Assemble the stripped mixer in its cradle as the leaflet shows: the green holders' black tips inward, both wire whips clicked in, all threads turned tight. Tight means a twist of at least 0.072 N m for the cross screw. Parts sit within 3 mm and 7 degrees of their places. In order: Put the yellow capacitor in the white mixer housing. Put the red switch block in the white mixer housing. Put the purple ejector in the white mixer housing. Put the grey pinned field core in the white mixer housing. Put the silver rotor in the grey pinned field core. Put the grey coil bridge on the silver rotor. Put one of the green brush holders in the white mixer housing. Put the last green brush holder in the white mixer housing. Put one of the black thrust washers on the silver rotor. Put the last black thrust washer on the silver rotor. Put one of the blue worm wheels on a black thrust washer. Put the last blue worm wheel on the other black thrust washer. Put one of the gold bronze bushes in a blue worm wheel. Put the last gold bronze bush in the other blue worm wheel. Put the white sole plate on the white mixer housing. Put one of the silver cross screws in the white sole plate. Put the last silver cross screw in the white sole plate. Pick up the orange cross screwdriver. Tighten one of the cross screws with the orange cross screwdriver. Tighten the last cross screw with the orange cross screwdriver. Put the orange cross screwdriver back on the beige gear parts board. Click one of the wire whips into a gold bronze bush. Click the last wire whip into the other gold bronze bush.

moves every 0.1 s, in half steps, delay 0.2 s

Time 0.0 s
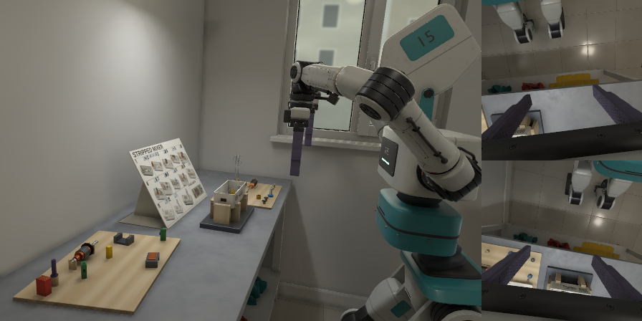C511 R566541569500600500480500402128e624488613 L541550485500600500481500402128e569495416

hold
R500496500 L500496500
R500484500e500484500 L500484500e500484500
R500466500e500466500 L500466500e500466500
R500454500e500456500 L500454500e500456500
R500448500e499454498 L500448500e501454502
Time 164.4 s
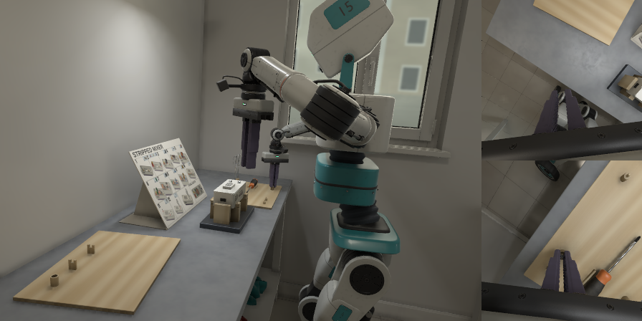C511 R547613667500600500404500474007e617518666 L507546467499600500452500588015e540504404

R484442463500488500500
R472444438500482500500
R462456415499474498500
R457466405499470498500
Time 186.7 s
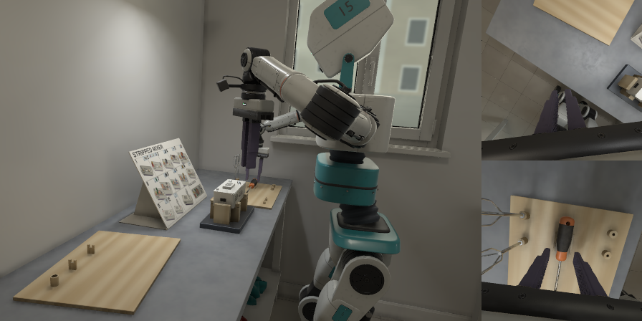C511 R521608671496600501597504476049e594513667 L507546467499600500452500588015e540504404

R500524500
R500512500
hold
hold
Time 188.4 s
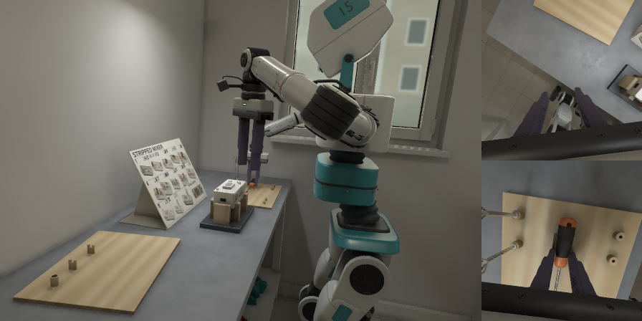C511 R521613671496600501597504477028e592515667 L507546467499600500452500588055e540504404

R500410500e521480500
R502412499
R501412497
R502414499500494500500
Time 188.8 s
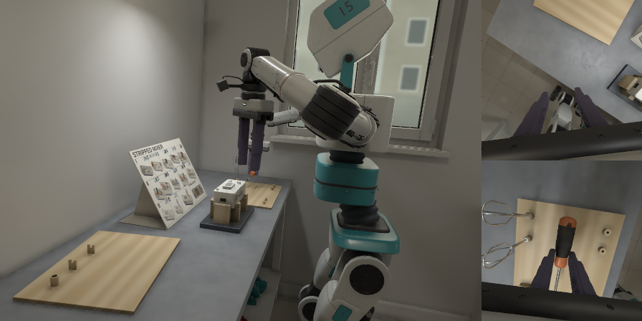C511 R521597671495600502597505477028e597512667 L507546467499600500452500588055e540504404

R504428499501468497500
R508450498501438496500
R508474498500422494500
R507492496503414495500
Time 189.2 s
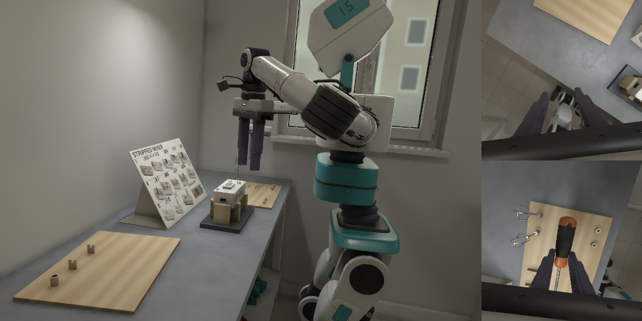C511 R522579671496600501599504487028e600510667 L507546467499600500452500588055e540504404

R492496494508412499500e497492499
R472492492513412506500
R456486489512412513500
R448484481514414517500
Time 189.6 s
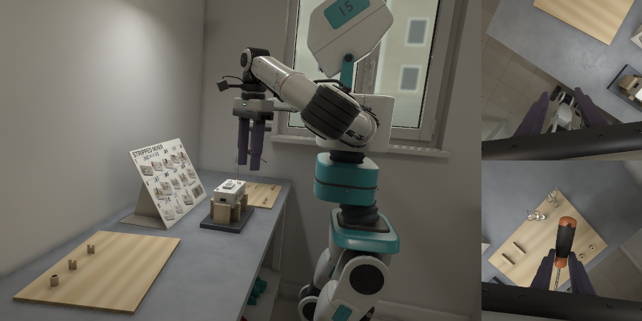C511 R522575670498600502588501548028e599509667 L507546467499600500452500588055e540504404

R433480461514418525500
R417476438512424532500 L499500503
R411474419507432536500 L495494516500506500500
R409472405504438539500e491492499 L488486535500512500500
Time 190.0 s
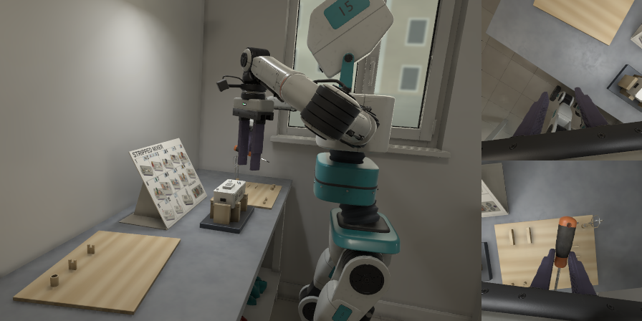C511 R510572665481598507540501592028e598508667 L507546467499600500452500588055e540504404

R413472398500442540500 L482478560500522500500
R422470393496446539500 L475470579500530500500
R438470383491454537500 L471466593500532500500
R453470374486460536500 L468464598500534500500
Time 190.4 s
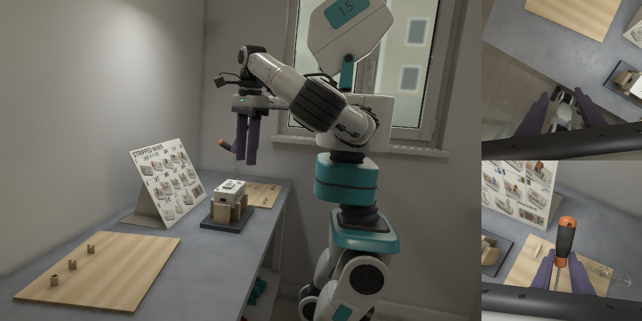C511 R491566645454589496492501600028e595507667 L504543474499600500461500592055e533500409

R462470369484464535500 L469464600502536499500e445450585
R465468371483464533500 L467464601502536499500e458442587
R467468370481464533500 L467462599501534502500e470442589
R471468369481464533500e460506492 L467462599501534502500e477448591
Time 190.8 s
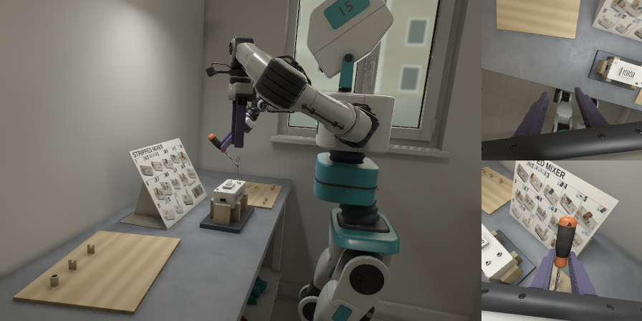C511 R479560618437573472460501592028e591508666 L498535495500600499486501599055e518491427

R485466368477466533500e462512491 L467462599503536501500e477462598
R500464370472468530500 L468462598503536501500e484466600
R514464372469468529500 L468464596503534501500e494464600
R522462373469468527500 L468464596501532502500
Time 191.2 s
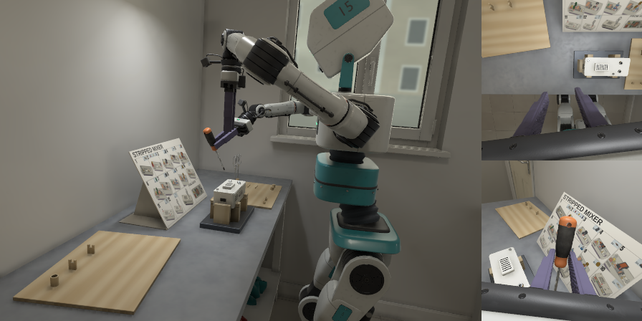C511 R474553593433554449439500579028e582509665 L492528515500600499509501600055e512480449

R524464379468470525500 L468466592501532502500
R524466390469472522500 L471468587503532501500e513482605
R519472414474478519500 L476474569503524501500e519482586
R513480443481486514500 L484480547501516502500
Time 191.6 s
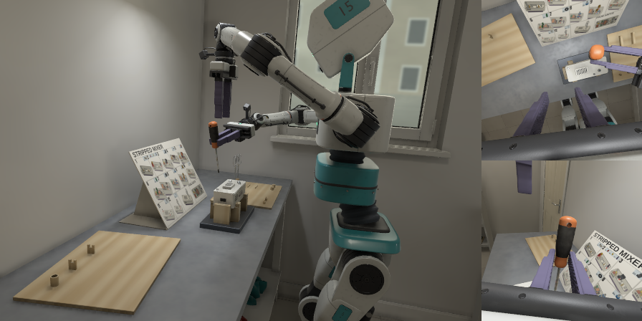C511 R477545562442523422420501560028e575524662 L484519539501600499537501593055e511474473

R507488470 L490490522501510502500
R503496489497498503500
R501500497
hold
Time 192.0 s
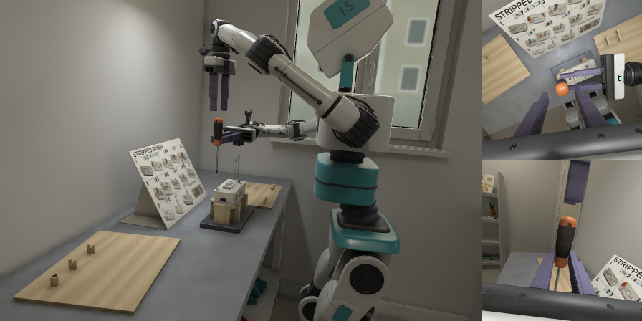C511 R480541549450507414414500550028e570539657 L481515550501600499550500587055e514472488

L498500501
L500512500
L502528499501498502500
L503542497
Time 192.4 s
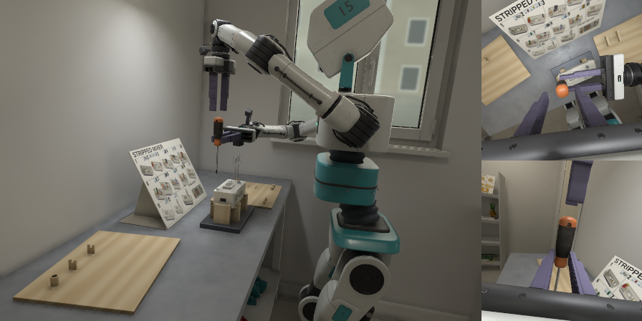C511 R480540548450506414413499550028e570540656 L480515550500600500550500586055e514472487

L503552497502500499500
L502556499
L500554500
L500542500
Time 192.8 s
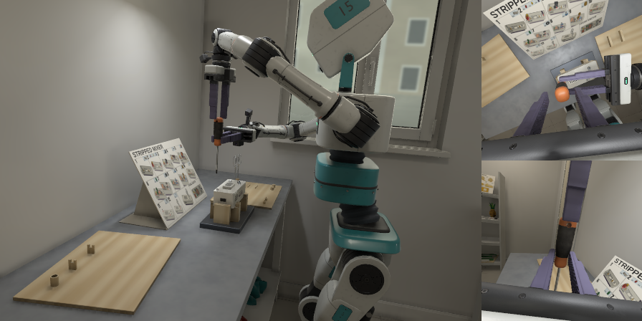C511 R481540548450506414413499550028e570540656 L481523549499600500550500587055e511475483

L500530500
L500516500
hold
hold
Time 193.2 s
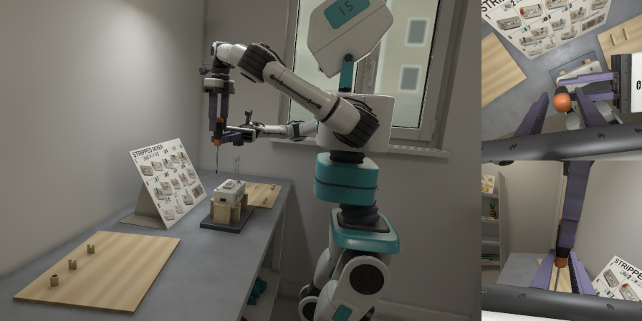C511 R480540548450506414413499550028e570540656 L481533549500600501550500587055e508479480

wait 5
L501498502500500500460
L501500502500500500460
L500500500500500500460
L500500500500500500460
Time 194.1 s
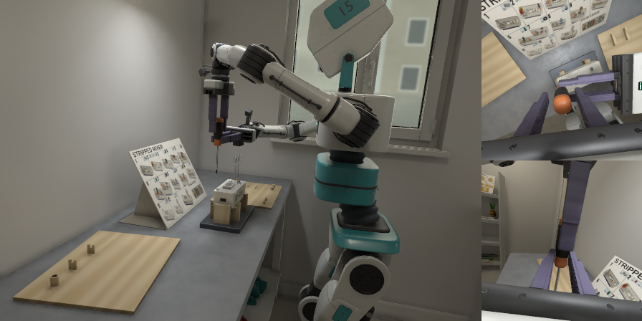C511 R480540548450506414413499550028e570540656 L481533549500600501550500587055e508479480

L500500500500500500471
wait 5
R500500500500498500527
hold
hold
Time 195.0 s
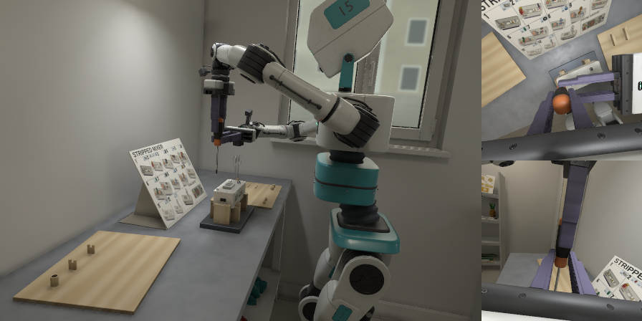C511 R480540548450506414413499550028e570540656 L481533550500600501550500587029e508479480

hold
hold
hold
R504498507
